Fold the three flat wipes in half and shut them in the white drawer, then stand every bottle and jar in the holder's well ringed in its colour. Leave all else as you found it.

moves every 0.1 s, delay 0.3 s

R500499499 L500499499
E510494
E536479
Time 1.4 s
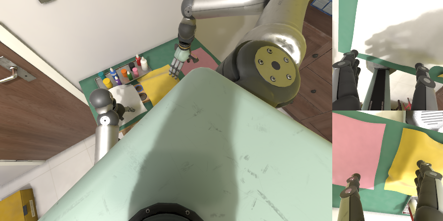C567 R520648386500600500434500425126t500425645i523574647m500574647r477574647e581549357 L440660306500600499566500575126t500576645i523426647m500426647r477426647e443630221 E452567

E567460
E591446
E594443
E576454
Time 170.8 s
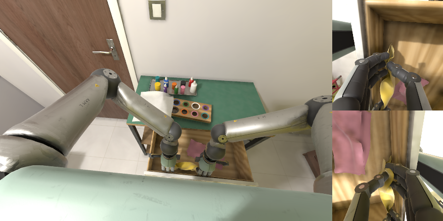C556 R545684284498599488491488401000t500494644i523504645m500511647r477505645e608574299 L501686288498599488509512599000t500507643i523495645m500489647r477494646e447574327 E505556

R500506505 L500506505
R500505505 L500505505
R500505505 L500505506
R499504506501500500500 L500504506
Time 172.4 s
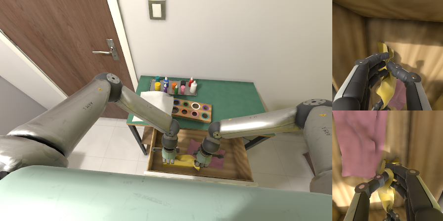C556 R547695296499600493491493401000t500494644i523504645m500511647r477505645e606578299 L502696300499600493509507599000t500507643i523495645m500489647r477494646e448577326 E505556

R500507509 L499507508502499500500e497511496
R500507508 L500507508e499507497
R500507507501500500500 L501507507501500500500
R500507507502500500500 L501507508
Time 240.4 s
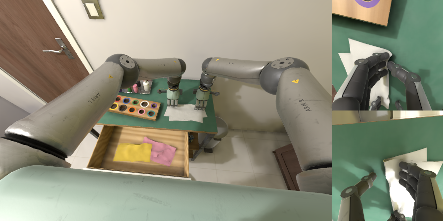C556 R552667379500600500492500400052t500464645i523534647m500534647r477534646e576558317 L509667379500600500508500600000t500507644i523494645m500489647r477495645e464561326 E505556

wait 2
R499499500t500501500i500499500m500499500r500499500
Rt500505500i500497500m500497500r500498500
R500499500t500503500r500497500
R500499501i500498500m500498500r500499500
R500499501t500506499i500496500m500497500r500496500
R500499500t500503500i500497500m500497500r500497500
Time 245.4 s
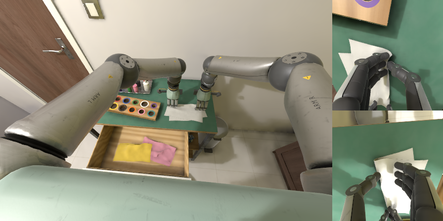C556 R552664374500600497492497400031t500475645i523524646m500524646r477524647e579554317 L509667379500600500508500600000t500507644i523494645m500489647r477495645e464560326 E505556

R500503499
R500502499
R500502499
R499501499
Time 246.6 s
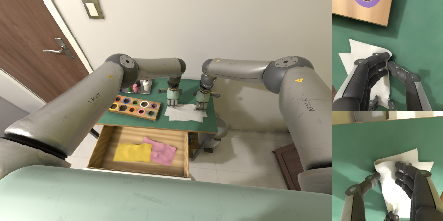C556 R551667374500600497492497400033t500474645i523525646m500525646r477525647e577557317 L509667379500600500508500600000t500507644i523494645m500489647r477495645e464560326 E505556

Ri500496499
R500498500t500504499m500497500r500497500
R500498501t500504499i500497500m500497500r500497500
R500499501
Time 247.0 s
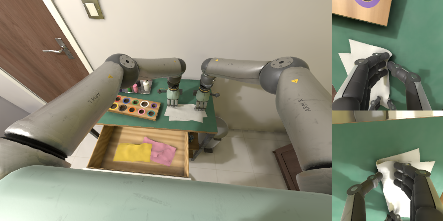C556 R552667375500600496492496400024t500480644i523522646m500522646r477520646e576557317 L509667379500600500508500600000t500507644i523494645m500489647r477495645e464560326 E505556

R500499501499500500500t500503500i500498500m500498500r500498500
R500499501i500498500m500498500r500498500
Rt500502500i500498500m500498500r500498500
Rt500502500i500497500m500498500r500498500
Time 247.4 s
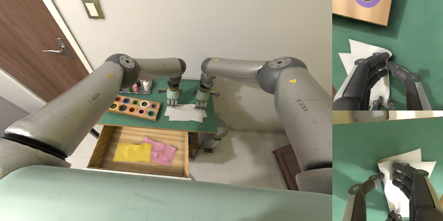C556 R552667376500600496492495400017t500484643i523519646m500519646r477517646e575558318 L509667379500600500508500600000t500507644i523494645m500489647r477495645e464560326 E505556

Rt500502500m500498500r500498500
Rt500502500i500498500m500498500r500498500
Rt500502500i500498500m500498500r500498500
hold
R499498497t500499500i500500501m500500501r500501500
R499498496501500500500t500494502i500503501m500503501r500505501
R499498495t500491502i500505501m500505501r500507501
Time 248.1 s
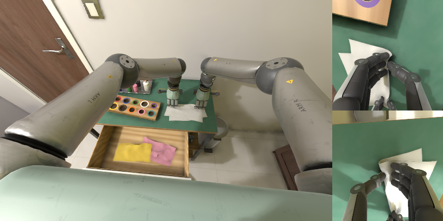C556 R552667377499600495492495400010t500487643i523515646m500515646r477514646e573558318 L509667379500600500508500600000t500507644i523494645m500489647r477495645e464560326 E505556

R499499495t500493502i500503501m500503501r500504501
R499499496501500500500t500492501i500505500m500505500r500506500
R499499496t500497500i500502500m500502500r500502500
R499499496t500495500i500505500m500505500r500505500
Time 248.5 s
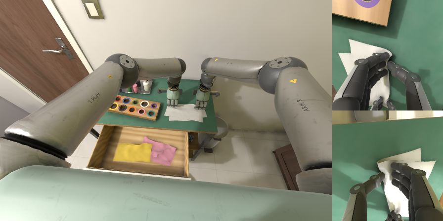C556 R552667376500600496492496400016t500484644i523517646m500517646r477517646e575557318 L509667379500600500508500600000t500507644i523494645m500489647r477495645e464560326 E505556

R499499496t500495500i500505500m500504500r500504500
R500499497
Rm500502500
R500500498
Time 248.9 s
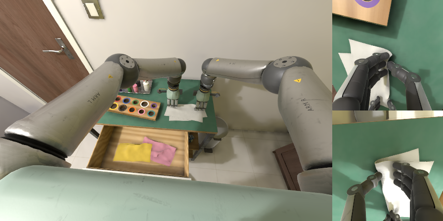C556 R551667375500600496492496400027t500477645i523522647m500522647r477522647e577557317 L509667379500600500508500600000t500507644i523494645m500489647r477495645e464560326 E505556

hold
R499500499
R499500499
hold
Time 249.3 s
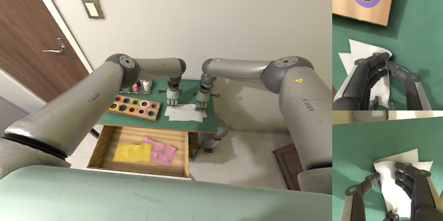C556 R552667374499600496492496400033t500474645i523525647m500524647r477524647e577557317 L509667379500600500508500600000t500507644i523494645m500489647r477495645e464560326 E505556

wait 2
R500499499t500501500i500499500m500499500r500499500
R500499500t500502500
R500499501t500505498i500497499m500497499r500497499
R499500501t500508498i500496499m500496499r500496499
R499499501i500496499m500496499
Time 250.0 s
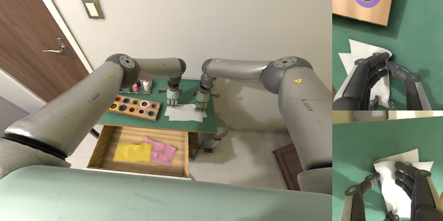C556 R552667375500600496492496400033t500474645i523525647m500524647r477524647e577557317 L509667379500600500508500600000t500507644i523494645m500489647r477495645e464560326 E505556

R499499501r500497500
R500499501t500504500i500496500m500497500r500497500
R500499501m500497500
R500499501t500503500i500497500m500497500r500498500
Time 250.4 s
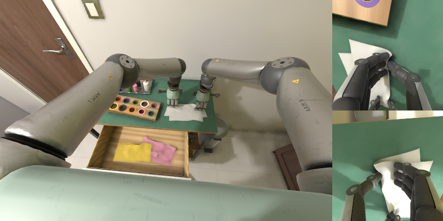C556 R552667376500600496492496400023t500480643i523522646m500521646r477521646e576558318 L509667379500600500508500600000t500507644i523494645m500489647r477495645e464560326 E505556

R499499501t500503500i500497500m500497500r500497500
Ri500497500m500497500
R500499499t500503500i500496500r500497500
Rm500497500r500497500
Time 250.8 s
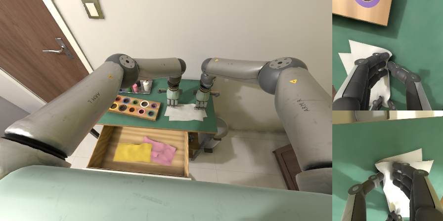C556 R552667377499600496492496400017t500483643i523519646m500518646r477518646e575558318 L509667379500600500508500600000t500507644i523494645m500489647r477495645e464560326 E505556

Rt500503499i500497499
Rt500503499i500497499m500497499r500497499
Rt500503499i500497499
Rr500498500
Ri500498500m500499500
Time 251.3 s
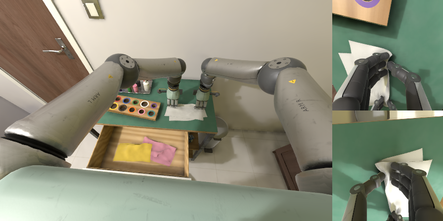C556 R552667377500600496492496400010t500486643i523515646m500514646r477514646e575558318 L509667379500600500508500600000t500507644i523494645m500489647r477495645e464560326 E505556

Rt500501500
hold
Rt500501500i500499500m500499500
R499499499499500500500t500502500i500498500r500499500
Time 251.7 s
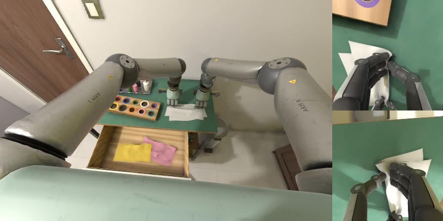C556 R552667377499600496492496400006t500488642i523513645m500512645r477512645e575558318 L509667379500600500508500600000t500507644i523494645m500489647r477495645e464560326 E505556

R500499500m500499500
R499499500m500499500
R500499500t500502500i500498500m500498500r500498500
R500499500
R500499500t500502500m500498500
